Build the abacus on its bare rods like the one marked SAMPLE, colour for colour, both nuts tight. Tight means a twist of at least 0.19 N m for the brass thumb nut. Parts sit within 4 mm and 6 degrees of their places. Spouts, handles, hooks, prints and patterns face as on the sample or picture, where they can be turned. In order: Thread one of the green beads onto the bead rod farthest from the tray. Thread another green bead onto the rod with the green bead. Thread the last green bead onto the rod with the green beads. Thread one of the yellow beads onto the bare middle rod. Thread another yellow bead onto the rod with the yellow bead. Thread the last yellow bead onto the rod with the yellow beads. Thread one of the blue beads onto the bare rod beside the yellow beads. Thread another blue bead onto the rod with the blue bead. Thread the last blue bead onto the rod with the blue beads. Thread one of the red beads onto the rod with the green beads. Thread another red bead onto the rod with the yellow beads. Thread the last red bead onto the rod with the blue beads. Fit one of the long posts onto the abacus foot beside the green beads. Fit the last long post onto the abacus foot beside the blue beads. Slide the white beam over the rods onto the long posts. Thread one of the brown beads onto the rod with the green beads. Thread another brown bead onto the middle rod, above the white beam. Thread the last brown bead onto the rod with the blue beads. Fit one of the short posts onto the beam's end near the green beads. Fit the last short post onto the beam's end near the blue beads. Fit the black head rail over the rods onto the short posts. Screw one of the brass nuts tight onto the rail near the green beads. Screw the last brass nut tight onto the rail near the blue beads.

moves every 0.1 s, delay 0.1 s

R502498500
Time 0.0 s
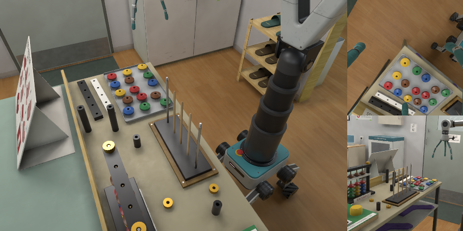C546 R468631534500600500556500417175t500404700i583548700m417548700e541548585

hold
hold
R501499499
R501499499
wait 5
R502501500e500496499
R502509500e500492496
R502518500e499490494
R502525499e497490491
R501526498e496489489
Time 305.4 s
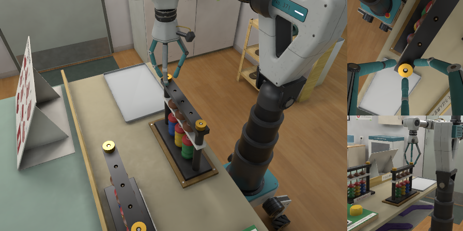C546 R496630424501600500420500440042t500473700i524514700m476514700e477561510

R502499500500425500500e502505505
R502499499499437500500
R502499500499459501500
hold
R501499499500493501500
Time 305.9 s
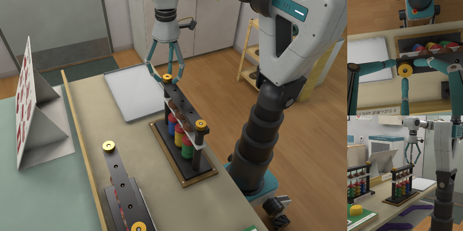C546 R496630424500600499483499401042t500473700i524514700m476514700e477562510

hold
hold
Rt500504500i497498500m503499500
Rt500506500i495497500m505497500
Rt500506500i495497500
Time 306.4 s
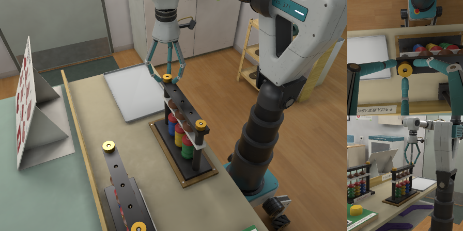C546 R496630424500600499485499401035t500477700i521512700m479512700e477562510

Rt500502499i498499499m501499499
Rt500507498i492495498m508496498
Rt500501500i499499500m502499500
Rt500505499i493496498m506496498
Rt500512496i484491494m515491494
R502499499500503500500t500516494i480489492m520488492
R502499499500522500500t500514495i482490493m517490493
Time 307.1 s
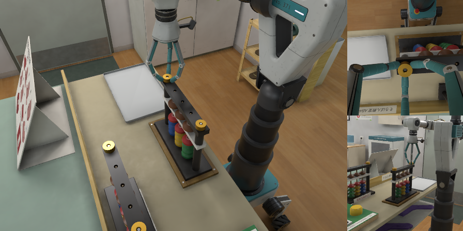C546 R496630424500600499484499401024t500482698i516509699m483510698e477562510

R501498499500545500500t500513496i483491494m517490494e503497505
R501498499500563499500t500513496i482490493m518489493
R501498499501571499500t500514496i481489493m519488493
R501499499501574500500
R502499499501575500500
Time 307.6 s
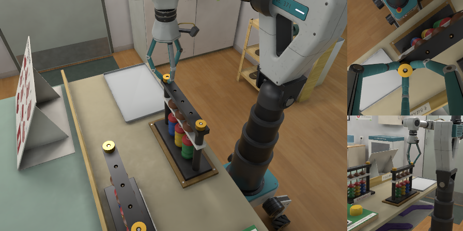C546 R496630423501600500421500439024t500482698i516508699m484510698e477562509

R502499500500575500500t500513496i482492493m516489494e503496505
R502498500500575500500t500512496i483493494m515489494
R502498500500575500500i484493494m514490494
R502499500500575500500t500511497m514490495e503497506
R502499500500576500500
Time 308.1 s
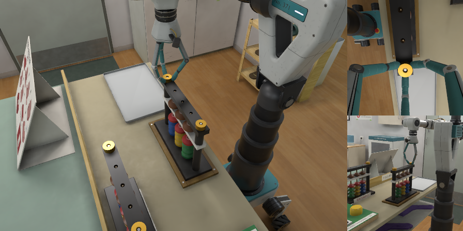C546 R496630423500600500407501536024t500482698i516509699m484510699e477560510

R502499500500576500500t500512496i483492494m515489494
R502499500501576499500e504496505
R502499500501575499500t500511496i484493494m514490494
R502499500501575499500
R502498500500575500500t500513496i482492494m515490494
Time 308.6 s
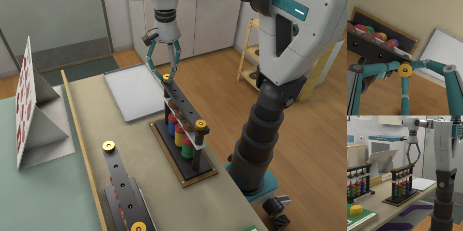C546 R496631423501600500483500599024t500482698i516509699m484509698e478559510

R502498500500575500500t500516495i478490492m519488492
R502498499500575500500t500517494i478489491m521487491e504495504
R502499499501575500500i478489491
R502498499501575500500
R502498499501575500500
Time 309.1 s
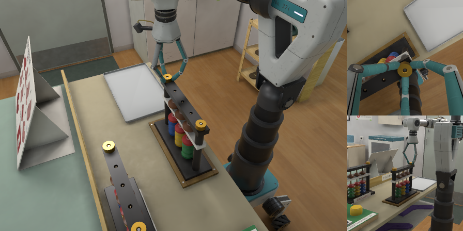C546 R496631424500600500575500566024t500482698i515508698m484510698e478557510

R502498499500575500500e503496505
R502499499500576500500
R502499499500576500500
R502499499500576500500i478489491m520485491
R502498499500575499500e504496505
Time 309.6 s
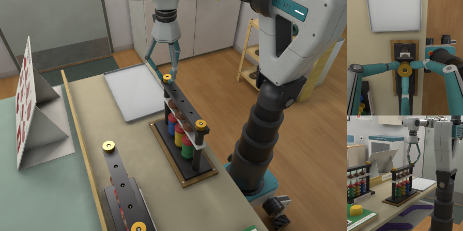C546 R496631424500600499595500469023t500482698i515508698m484510698e478556510

R501498499500575499500
R501498499501571500500
R501498499501553500500
hold
hold
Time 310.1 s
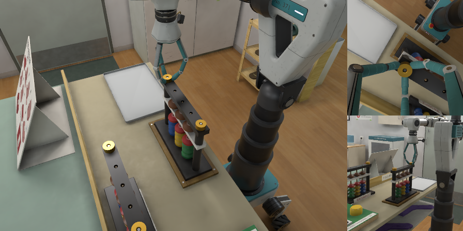C546 R496631423501600500541500409024t500482698i515509698m484509698e478555510

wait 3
Rt500508497i489494496m511493496
Rt500499500i500500501m500500501
Ri501500500m499500500
R502499500500496500500t500499500i501501500m499501500
R502499500500477500500t500499500i501501499m499501499
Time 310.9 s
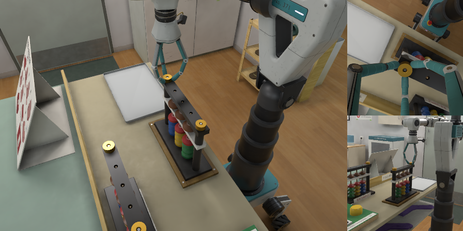C546 R496630423501600500539500408028t500480698i517510699m482510699e478555510

R502499500500455500500t500498500i502501500m498501500
R501499499500437500500t500495500i505503500m496502500e501505505
R501499499499429501500t500495501i505503501m496502501
R501499499499426501500t500496501
R502499500499425501500e504502505
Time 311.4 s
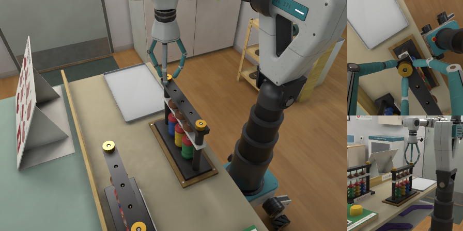C546 R496631423501600499592499460039t500474699i522513700m477513699e478556510

R502499499500425500500i501501500m499501500
R502499499500425500500
R502498499500425500500
R502499499500425501500e501504505
R501499500499425501500
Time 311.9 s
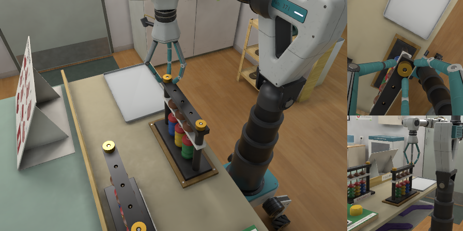C546 R496630423501600500582499558041t500473699i523514700m476514699e478558510

R501499500499425501500
R502500500500425500500
R501499499500425500500
R501499499500425500500e502503504
R501499499499425500500
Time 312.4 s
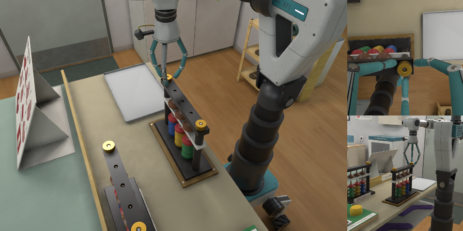C546 R496631424501600500493500600042t500473699i523514700m476514699e477559510

R502498499499425501500
R502499499499425501500e503502505
R502499499500425501500
R501499499500425500500
R501499499500425500500
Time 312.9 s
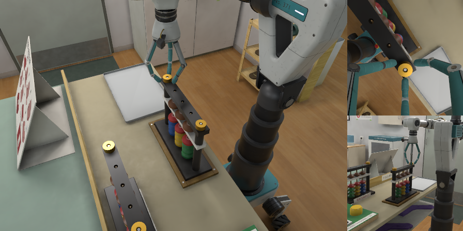C546 R496630423500600500411500546042t500473699i523514700m476514699e477560510

R501499500500425500500e502503505
R502499500500425500500
R502499500499425501500
R502499499499425500500
R501499499500425500500e502502506
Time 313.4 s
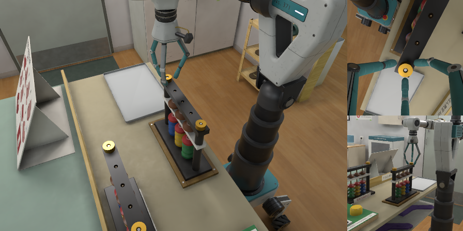C546 R496631424501600499414500448042t500473699i523514700m476514699e477562510

R501499499500425500500
R501499499500428501500
R502499499500447501500
hold
R502499499500488500500
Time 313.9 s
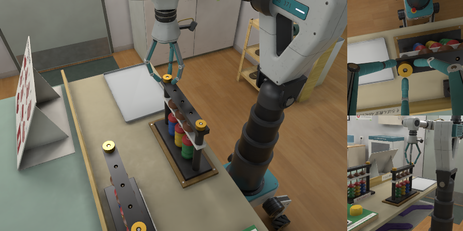C546 R496630424500600500482500402042t500473699i523514700m476514699e477562510

hold
hold
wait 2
Rt500504500i496497500m504498500
hold
R501499500t500504500i496497500m504498500
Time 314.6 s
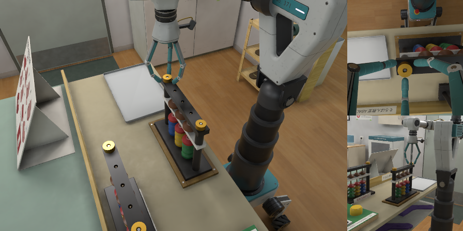C546 R496631423501600500485500401037t500476699i521512700m478513699e477562510

Rt500501500i499499500m501499500
Rt500506499i493496498m507496498
Rt500502500i498499500m502499500
Rt500503499i495497499m505497499
Rt500510497i486492495m514492495
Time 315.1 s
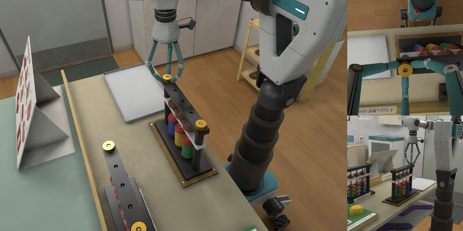C546 R496631424501600500485500401024t500482698i516509699m484510699e477562510

Rt500517494i477487491m522487491
Ri477487490m522487491
R502498500500512500500i479488491m521488492
R502498500500534500500
R502498500500554500500t500514495m521487491
R502498499501567500500e502497504
R502498499501573500500
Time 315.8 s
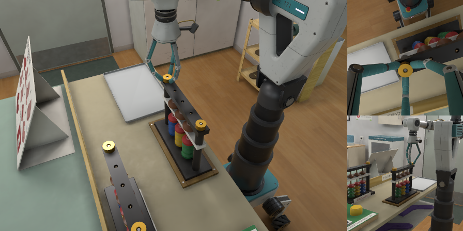C546 R496631424501600499442500418024t500483698i516509699m484510699e477563510

R502498499501575500500t500515495i477488491m521485491
R502499500500575500500
R501498500500575500500e503497506
R501498500500575500500
R501498500500575500500
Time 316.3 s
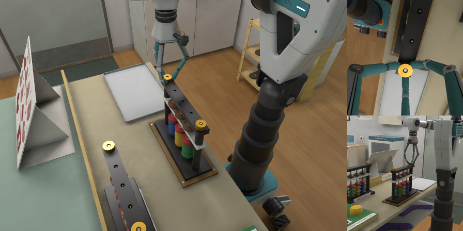C546 R496631423500600499400500506023t500482698i516508699m484510698e477561510

R502498500500575500500
R502498500500576500500e503497505
R502498500501576499500
R502498500501576499500i476490490
R502499500500575499500e502498504
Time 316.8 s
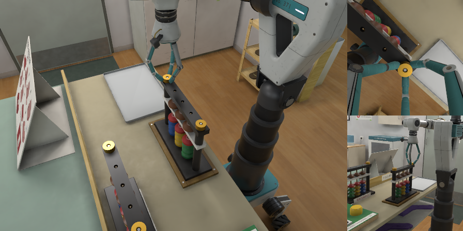C546 R496631423501600500454501589024t500482698i516508699m485510698e477560510

R502499500500575500500
R502498500500575500500
R502498500501575500500e503496504
R502498500501575500500
R502498499501575500500
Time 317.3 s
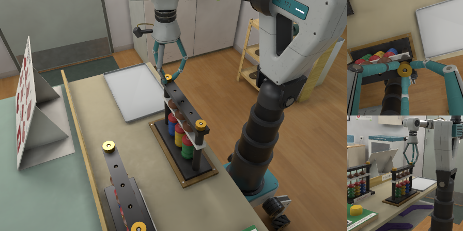C546 R495631424500600500552500586023t500482698i515508698m484509699e478559510

R502498499500575500500i478490491
R502498500500575500500
R502498500500576500500e504496505
R502498499500576500500
R502498499501575500500
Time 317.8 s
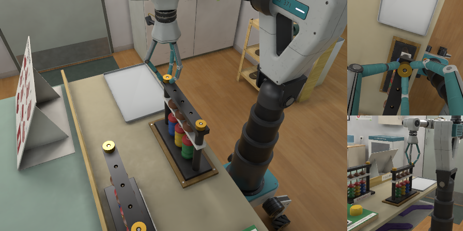C546 R496631424500600499600500500023t500482698i515509698m484509699e478558510

R502498499500575500500e503496504
R502498499500575499500
R502498500500575500500
R502498500500563500500
R501498499501541500500
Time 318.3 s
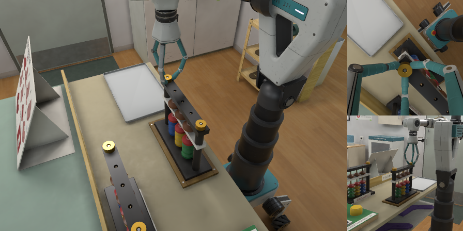C546 R496631424500600499554499416023t500482698i515509698m484509699e478557510

Ri479488491m522485490
R501498500500508500500
hold
R502498500500501500500
hold
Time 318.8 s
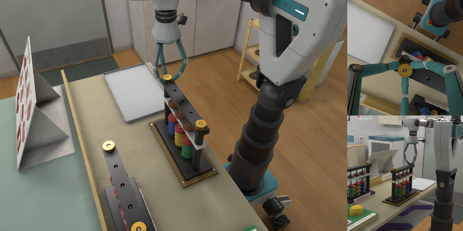C546 R496631424500600499537499407024t500482698i515509698m484509699e478557510

Rt500511497i483491494m517489493
Rt500504499i494497498m506496498
R501498500500499500500t500499500i501500500m499500500
Rt500499500i501501500m499501500
R501499499500496500500t500498500i501501500m499501500
R502499499500477500500t500498500i502501500m499501500e502500504
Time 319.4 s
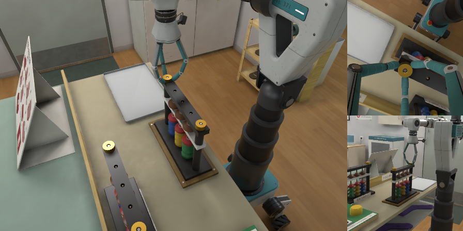C546 R496631424501600500539499408029t500480698i517510699m481511699e478557510

R502499499500455500500t500496500i505502500m496502500
R502499499500437500500t500496500i505503500m496502500
R501499499500429501500t500496501e501504505
R501499500499426501500i502501500m498501500
R501499500499425501500t500498501
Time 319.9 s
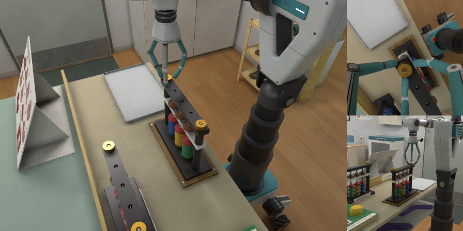C546 R496631424500600500592499460040t500474699i523513699m477513699e478557510

R502499500500425500500e503502504
R502499499500425500500
R501499499500425500500
R501498499499425501500
R502499500499425501500e504503504
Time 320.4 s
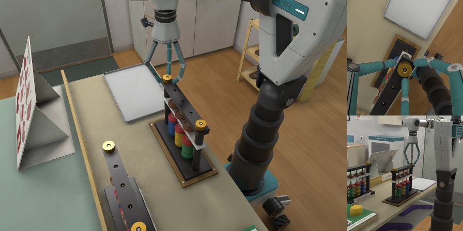C546 R496631424501600500582499558041t500473699i523513699m476514699e478559510

R502499500499425501500
R502499499500425501500
R501499499500425500500
R501499499500424500500e501502504
R501499499500424500500
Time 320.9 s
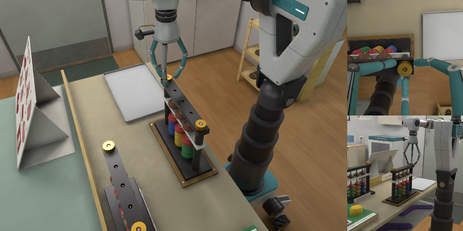C546 R496631424501600500493500600041t500473699i523513699m476514699e477560510

R502499499499424501500
R502499499499425501500
R502499500500425500500e502503504
R501499500500425500500
R501499499500425500500
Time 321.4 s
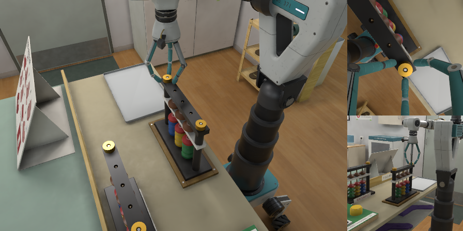C546 R496631424500600500411501546041t500473699i523513699m476514699e477561510

R501499499500425500500
R502499500500425500500e502502504
R502499499499425501500
R502498499499425500500
R502499499499425500500
